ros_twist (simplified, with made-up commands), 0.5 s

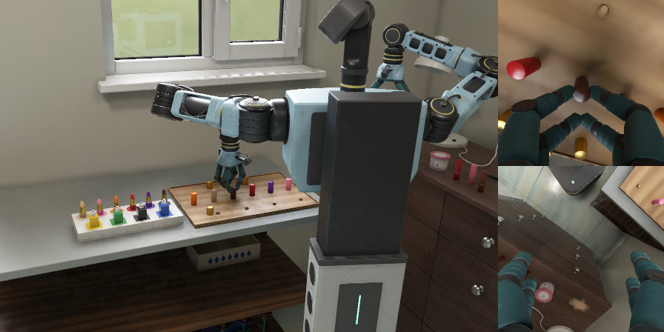R 422 -241 1121, 0 0 -100, 57 82 0, 112, tips 19 -66 131, 19 66 131, -19 66 131, -19 -66 131. L 454 262 828, 0 0 -100, -63 77 0, 14, tips 19 16 130, 19 -14 131, -19 -6 128, -19 6 128. Base. Camera -1201 407 1552, 92 -12 -36, -11 -99 3

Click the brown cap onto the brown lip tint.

right_twist: {linear: {x: 0.000, y: 0.000, z: 0.000}, angular: {x: 0.00, y: 0.00, z: 0.00}}
right_gripper: {position: 0.112}
right_thumb: {thumb_x: 0.000, thumb_y: 0.000, thumb_z: 0.000}
right_index: {index_x: 0.000, index_y: 0.000, index_z: 0.000}
right_middle: {middle_x: 0.000, middle_y: 0.000, middle_z: 0.000}
right_ring: {ring_x: 0.000, ring_y: 0.000, ring_z: 0.000}
left_twist: {linear: {x: -0.015, y: 0.047, z: 0.156}, angular: {x: 0.00, y: 0.00, z: 0.00}}
left_gripper: {position: 0.000}
left_thumb: {thumb_x: 0.000, thumb_y: -0.007, thumb_z: -0.002}
left_index: {index_x: 0.000, index_y: 0.012, index_z: -0.008}
left_middle: {middle_x: 0.000, middle_y: 0.012, middle_z: -0.006}
left_ring: {ring_x: 0.000, ring_y: -0.012, ring_z: -0.006}
cmd_vel: {linear: {x: 0.000, y: 0.000}, angular: {z: 0.000}}
